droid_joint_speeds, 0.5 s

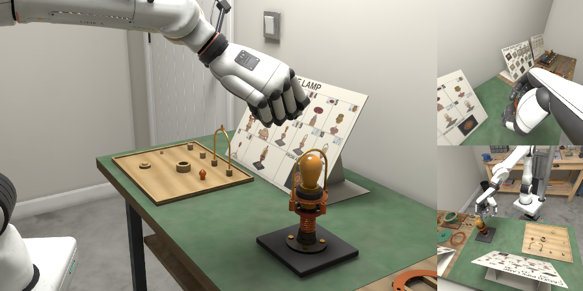R joints -9 -9 106 -29 43 58, 654 95 262, 34 39 -86, 77 -64 1, 4, tips 25 48 154, 25 85 156, 9 61 104, -14 57 94, -30 56 84. Torso joints 364. Camera 477 -853 554, 5 94 -35, 100 -6 -1

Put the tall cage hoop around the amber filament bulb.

[-0.12, 0.04, 0.03, 0.75, -0.11, -0.97, 0.97, 0.000, 0.001, 0.002, 0.000, 0.000, 0.000, 0.000, 0.000, 0.000, 0.000, 0.000, 0.000, 0.000, 0.000, 0.000, 0.000]
